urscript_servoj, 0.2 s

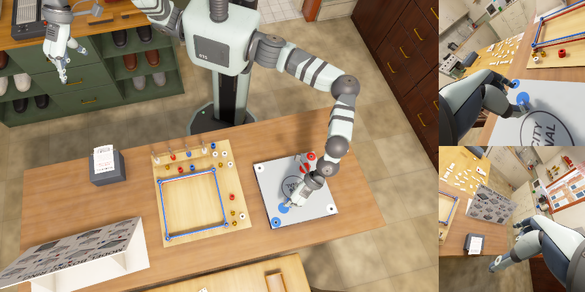R joints 156 0 18 35 75 -74 -65, 519 -216 534, 0 0 -100, 100 0 0, 61, tips 13 -11 103, 13 89 104, 5 36 63, -8 34 55. L joints 114 79 67 82 53 -17 -82, 509 459 110, -3 -24 -97, -99 11 0, 31, tips 13 -9 104, 13 -69 105, 5 -37 62, -8 -34 55. Torso joints 756. Base. Camera 829 333 1137, -37 -16 -92, -38 92 -1
servoj([2.7309, -0.0066, 0.3177, 0.6124, 1.3023, -1.2887, -1.1260]) # right
rq_move(63) # right
set_thumb([0.013, -0.011, 0.103]) # right
set_index([0.013, 0.089, 0.104]) # right
set_middle([0.005, 0.036, 0.063]) # right
set_ring([-0.008, 0.034, 0.055]) # right
servoj([1.9902, 1.3823, 1.1642, 1.4315, 0.9261, -0.2986, -1.4339]) # left
rq_move(158) # left
set_thumb([0.013, -0.009, 0.104]) # left
set_index([0.013, -0.069, 0.105]) # left
set_middle([0.005, -0.037, 0.062]) # left
set_ring([-0.008, -0.034, 0.055]) # left
set_torso([0.756])
set_base([0.000, 0.000, 0.0000])

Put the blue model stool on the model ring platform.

rq_move(62) # right
set_thumb([0.013, -0.010, 0.103]) # right
set_middle([0.005, 0.037, 0.063]) # right
set_ring([-0.008, 0.033, 0.056]) # right
servoj([2.0228, 1.3865, 1.1525, 1.5518, 0.9528, -0.1101, -1.4464]) # left
set_index([0.012, -0.068, 0.105]) # left
set_ring([-0.008, -0.034, 0.054]) # left
set_base([0.000, 0.000, 0.0001])
